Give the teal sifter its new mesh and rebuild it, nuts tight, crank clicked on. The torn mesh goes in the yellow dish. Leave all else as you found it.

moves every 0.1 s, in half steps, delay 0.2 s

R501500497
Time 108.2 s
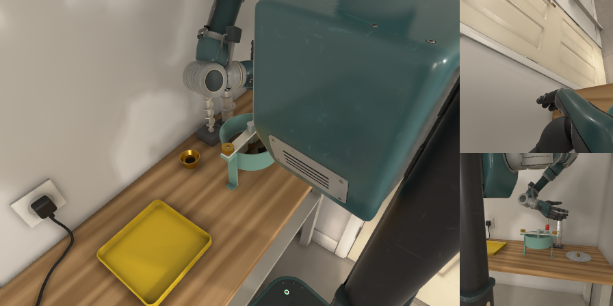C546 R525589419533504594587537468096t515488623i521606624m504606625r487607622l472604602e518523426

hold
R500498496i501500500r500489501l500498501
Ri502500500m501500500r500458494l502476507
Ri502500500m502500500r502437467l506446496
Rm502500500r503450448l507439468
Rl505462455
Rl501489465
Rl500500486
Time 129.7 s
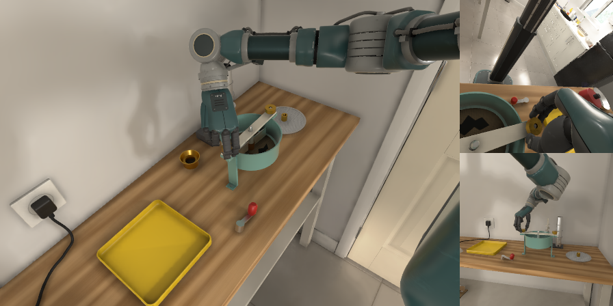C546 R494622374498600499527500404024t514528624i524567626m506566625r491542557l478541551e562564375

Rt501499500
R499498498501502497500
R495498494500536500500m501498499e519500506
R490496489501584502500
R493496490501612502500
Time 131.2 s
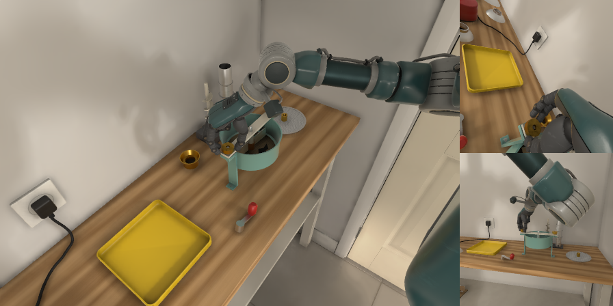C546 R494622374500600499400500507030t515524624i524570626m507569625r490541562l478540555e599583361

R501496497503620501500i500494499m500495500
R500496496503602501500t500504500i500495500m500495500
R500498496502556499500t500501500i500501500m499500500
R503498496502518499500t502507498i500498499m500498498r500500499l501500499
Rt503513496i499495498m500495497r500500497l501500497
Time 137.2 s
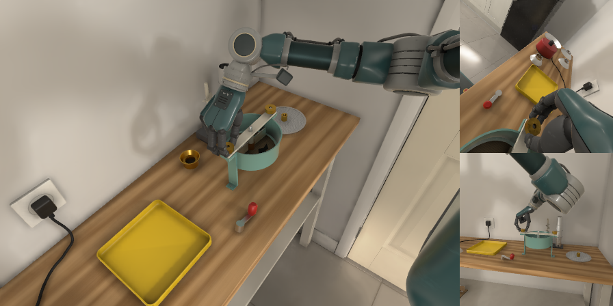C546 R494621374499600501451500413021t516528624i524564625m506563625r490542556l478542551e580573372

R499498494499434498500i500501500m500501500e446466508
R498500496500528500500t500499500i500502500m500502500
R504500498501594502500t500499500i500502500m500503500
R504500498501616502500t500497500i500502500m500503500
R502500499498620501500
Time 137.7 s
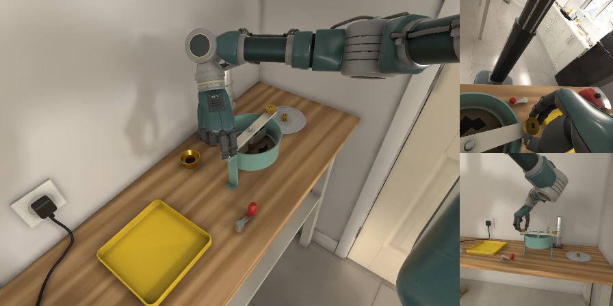C546 R493621373499600500510500401025t516526625i524566626m506564625r490542556l478542551e565567374

R497500499499620503500t500499500m500501500
R496500497499618503500
R497498495500614504500i500501500m500501500r500500502l500499501e572546451
R497496495500612504500t500501500r500499504e547574426
R500498496499610503500r500499503l501498505e527570425
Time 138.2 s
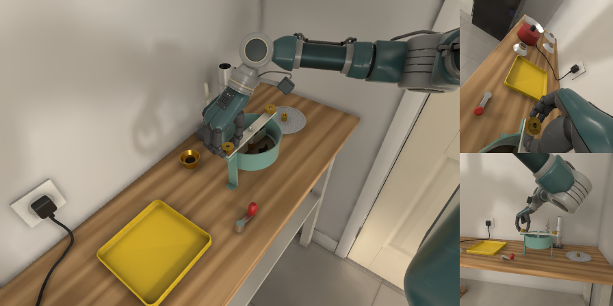C546 R494622374500600500416501446030t516523625i524568626m506567625r490542556l478542551e592574371

R501498497501610502500t499501500m500501501r500499506l500500504
R499498498503614501500l500499503
R499498498503618501500t499505500i499495500m500497500r500500505l500499504
R500498496501620502500t500506500i499494500m500494500r500500503l501499504
R500498496503606501500t500501500i500494500
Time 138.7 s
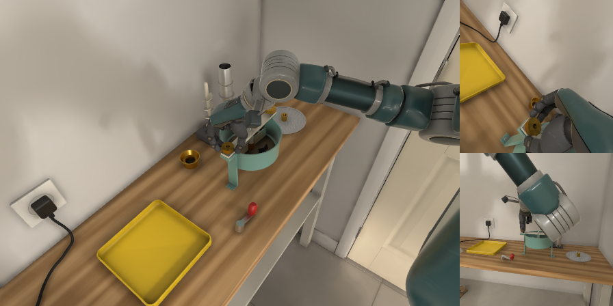C546 R495622375500600500411500546030t515524625i524569626m506569626r490540563l478540556e596591352

R500498496502560499500t501504499i500499499m500500499
R501500497502520499500t501510497i499497498m500497497r500500498l500500498
Rt502516496i499495498m500493497r500500497
Rt502516495i499494498r500500497l501500497
R501498497501486497500t501515496i499493498m500493498r500500497l501501497
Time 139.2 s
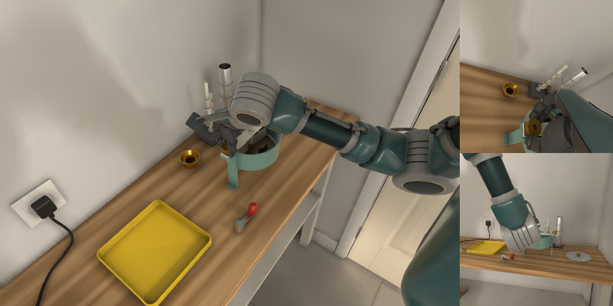C546 R495622374499600500464500593024t514527624i524565625m506566625r490540566l479539559e583601337

R499500498501440497500m500492497r500500497
R498500501499400498500t500514496r500500497l500500498
R500500500500384500500r500500497l500500498
R499500498500384500500
R497500499500388500500t498515496m500493498r500501497l500501498
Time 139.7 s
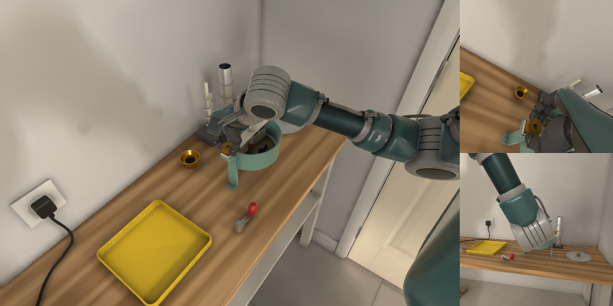C546 R495622374500600500430500571021t516528624i524564625m506565625r490540561l479540555e591597345

R497500499500392500500e501442567
R497500499498392501500e478444561
R497500499498392501500i499494499r499501499l500501499
R497500499500390500500
R496500497499384498500
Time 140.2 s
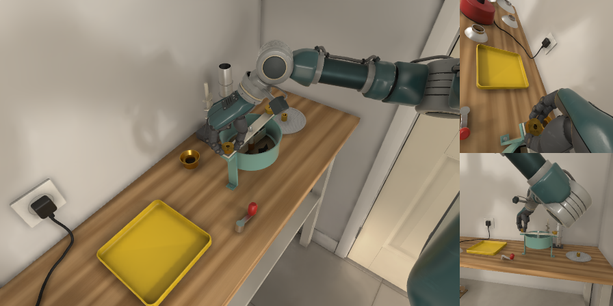C546 R494621374500600501404500474021t516528624i524564625m507565625r490541557l479540552e596580365

R496500497499380498500t497515495r500502499l500501499
R497500495500380500500t497513497i499495499m499494498r500501499
R499500494502380499500t499505499i500498499m500498499
R499498494501386497500t500499500i500501500m501500500r500499501l500499501e402462506
R499498494501460497500t500499500m501501500r500499501e464468514
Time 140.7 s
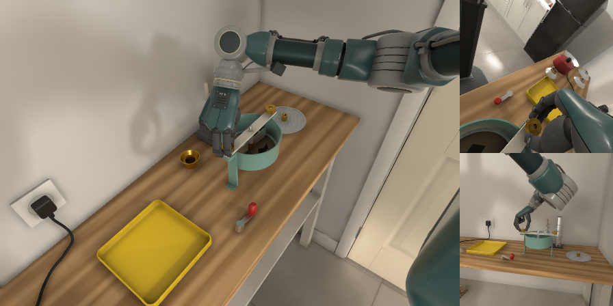C546 R494621374499600500478500402021t516528624i524564625m506565625r490543556l478542551e573572372

R498500496500554500500t499499500i500502500m500502500
R501500497498604501500t499499500i500502500m500503500
R502500499498616501500t500498500
R499500498499618503500
R499500498499620503500i500501500r500500501
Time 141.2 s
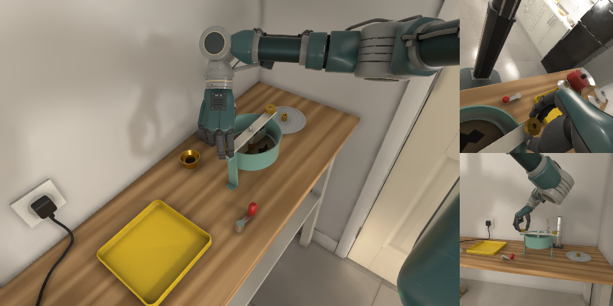C546 R494621374499600500482500402027t516525625i524567625m507567625r490541557l478541552e572569374

R498498496499618503500r500499502l501500501e590528469
R497498495499612503500e563560440
R500498496501610502500t499500500i499501500m499501500r500500502l500500503e540574425
R501500497501610502500r500500502l501498505
R499498498501610502500r500501504e497562429
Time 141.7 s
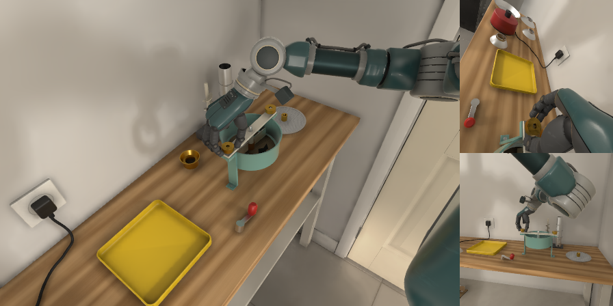C546 R494621374500600500404500471030t516524625i524568625m507568625r490541558l478541553e596578366

R498498496503614501500r500500504l500500502
R500498496503618501500t500506500i500495500m500496500r500499505l500500503
R501498497503620501500
R501498497502594499500t500506500i500495500m500496500r500500502
R500498496502546499500t500502499i500499500m500501500
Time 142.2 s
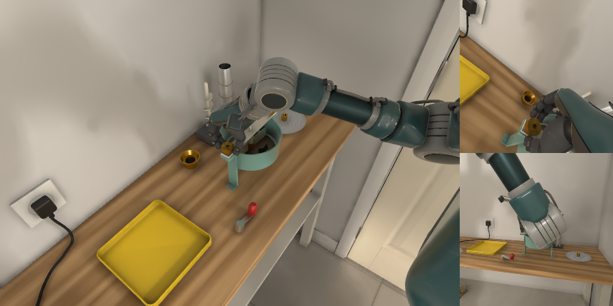C546 R495622375499600499428500570029t515525625i524568625m506569625r490540564l478540558e592596346

R501500497502514499500t502508498i499497499m500498499r500500499l500500499
Rt503514496i499494498m500495498r500500497l501500497
R499498498t504517495i499492498m500493498
R497498499501474497500r500500497l501501497
R497500499501426497500t503516495r500500497l501500498e561468556
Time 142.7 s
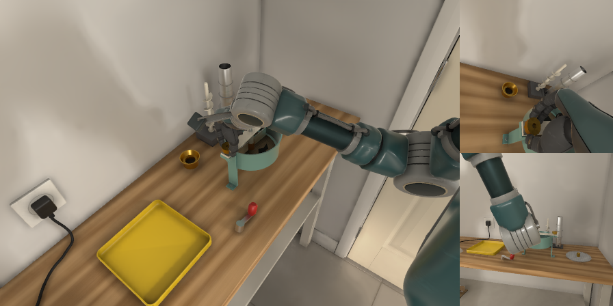C546 R496622374498600500464499593022t514528624i524566625m506565625r490540565l479539559e583602337

R497500499499392498500i499492497l500500498
R496500497500382500500r500500497l500500498
R495500496500382500500l500500498
R497500495500388500500i499492498r500501497l500501498
R497500495498392501500e495446559
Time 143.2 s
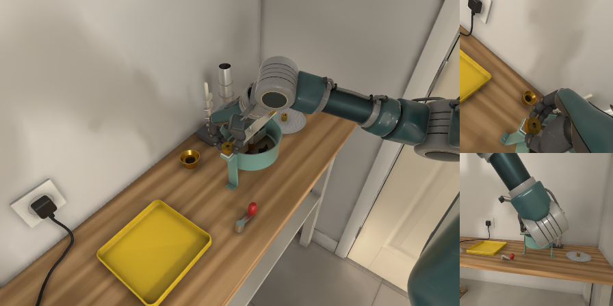C546 R495622375500600501413500549021t516528624i524565625m506563624r490540560l479540555e596592351

R497500495498392501500t501516496m500497499l500501498e471448558
R497500495499390498500r499501499
R500500496499388498500
R499500494499384498500
R500500491499382498500m500496499r500501499l500501499
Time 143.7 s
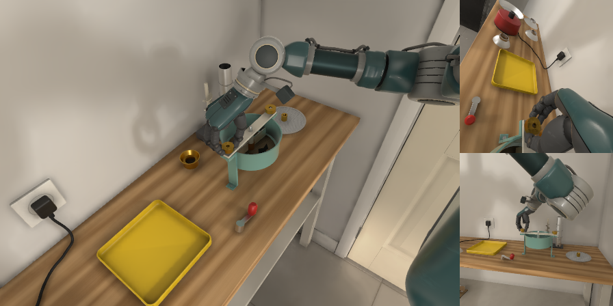C546 R494621375500600501414500449021t516529624i524565625m506563624r490541557l478541552e592577369

R503500492499380498500t500511497i499494499m500497499
R504498491501380497500t500504499i500498500m500499500l501500500
R505498493501402497500t500499500i500501500m500501500r500499501l500499501e420462506
R503500494501490497500i500502500m500502500e489476513
R501500497502576499500t500499500i500503500m500503500
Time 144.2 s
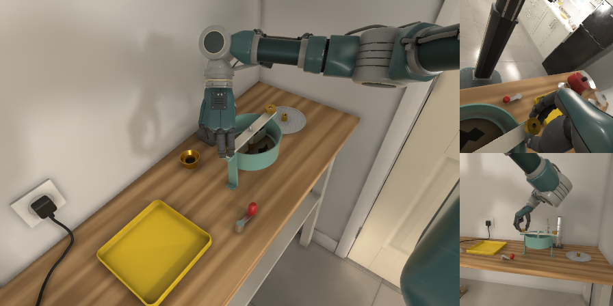C546 R494621374498600500507500400022t515528624i524565625m506563624r490542556l478542551e566570373

R504500500500612500500t500499500i500503500m500503500
R502500499498620501500i500501500
R497500499499622503500
R497500499499620503500
R499498498499616503500t500499500m500501500r500500502l501500502e583538461
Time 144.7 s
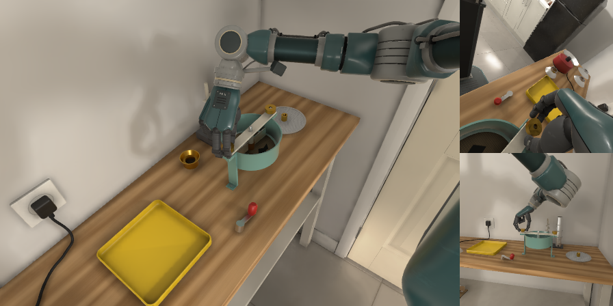C546 R494621374500600501456500410028t516525625i524569625m506567625r490541557l478541552e580571374

R498498496499614503500i500501500m500501501r500498503e558572429
R500498496499612503500r500499506e536576422
R501498497501612502500t499503500i500498500m500500501r500500507l501498506
R500498500504614503500t500506500i500495500m500495500
R500496500504614503500t500506500
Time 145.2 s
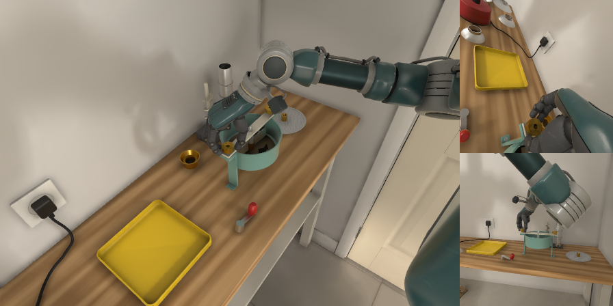C546 R494621374500600499400500497030t515524625i524569625m506568625r490539561l478541554e598584361

R499496498501580502500t500502500i499499500m500499500
R499496498501534502500t501508498i499497499m500499499r500500499
Rt503514496i499495499m500495498r500500497l500500498
Rt504516495i499494498m500494497
R499496498502498499500t504516495i499493498r500500497l501500497
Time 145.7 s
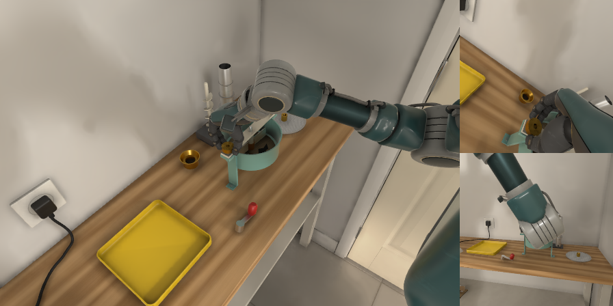C546 R495622375499600499426500568024t513527625i524566625m506566626r490540566l479539559e593596347

R497498499502462499500r500500497
R496498497500414500500t502511497i499495499m500497499l501501497
R497498499500392500500t502512497r500500497e533436573
R497498499500392500500t502514496i499494498m500497499l500500498
R496498497500394500500t501516496i499493498m500496499r500501497l500500498
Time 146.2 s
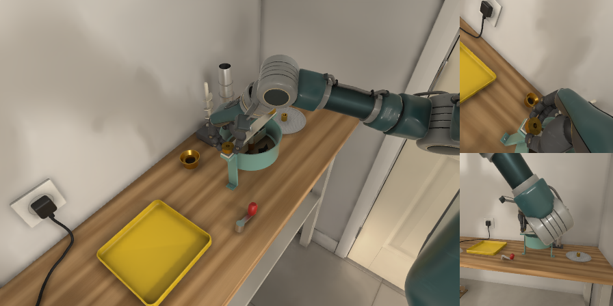C546 R495622375500600500409500542022t515528624i524566625m506564624r490540561l479539555e597590354

R497498495500394500500l500500498e464448557
R497498495500390500500t500517495i499492498m500496499r500501498l500501498
R497498495499386498500r500501498
R499498494499382498500
R501498493499380498500
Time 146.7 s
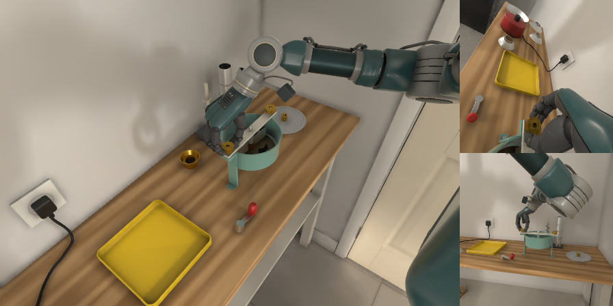C546 R494621375499600501417500444021t516529624i523566625m506564625r490541558l479540552e591576369

R503498492501380497500t500509498i500495499m500497499
R503496492501380497500t500501500i500499500m500499500
R503496492500426496500t500499500i500501500m500501500r500500501e437464508
R502498495499518498500t500499500i500502500m500502500
R504500498500590500500t500499499i500503500m500503500
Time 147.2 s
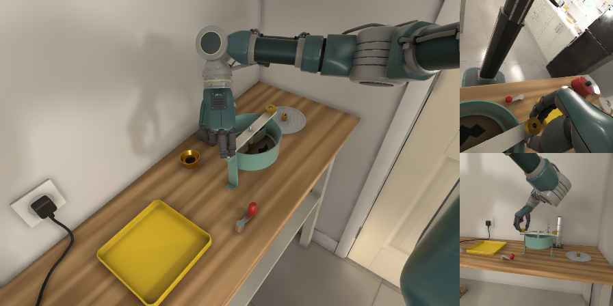C546 R494621374498600500514501401022t516528625i524566625m506564625r490542557l479540551e564569373

R504502500500616500500i500503500m500503500
R502500499498620501500t501500500i500501500
R499500498498620501500m500501500
R499500498499618503500t500499500m500501500l500500501
R498500496499616503500r500499502l500499503e576540456
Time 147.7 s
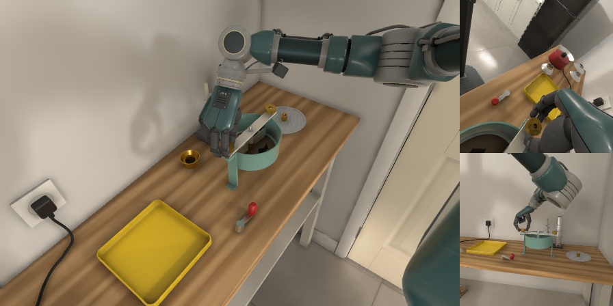C546 R494621374499600500449500414028t516525624i524569625m506567625r491542557l479541551e581572373

R498498496499612503500t499499500m500501500r500499506e551570429
R501498497501610502500t499500500l500499505e529570426
R501498497503612501500
R501498497501614502500r499500502l500500504
R502498499501618502500r499500502
